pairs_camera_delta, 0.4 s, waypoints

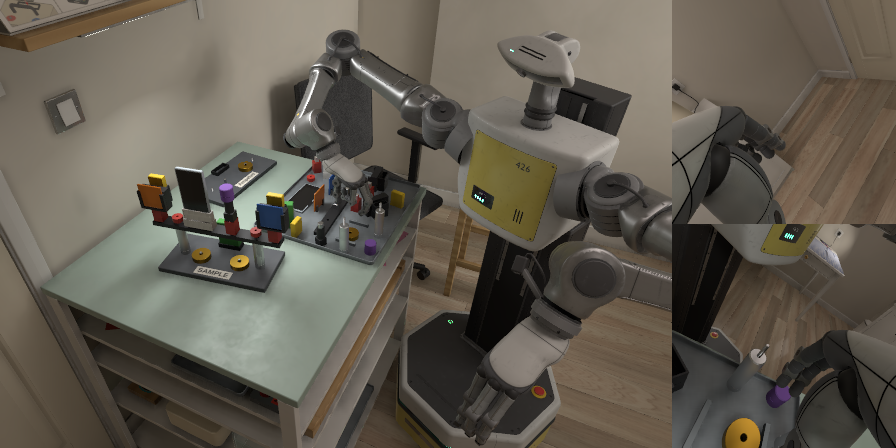R 41 -54 1312, -1 80 61, 81 36 -47, 62, tips 12 12 134, 26 90 135, 6 90 136, -11 44 71. L 232 259 712, 0 79 61, 79 -38 49, 104, tips 9 10 133, 25 -112 135, 6 -113 135, -11 -113 131. Base. Camera 872, 0 -79 -61

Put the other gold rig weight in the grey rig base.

R: position x=-1 y=+65 z=+49 rotation rx=+0.0 ry=-6.9 rz=-5.6 grip=-1 thumb thumb_x=+0 thumb_y=+0 thumb_z=+0 index index_x=+0 index_y=+1 index_z=+0 ring ring_x=+0 ring_y=+0 ring_z=+0 | L: position x=-1 y=+0 z=+0 rotation rx=+0.1 ry=+0.1 rz=-0.1 | base forward=+0 left=+0 turn_left=+0.0
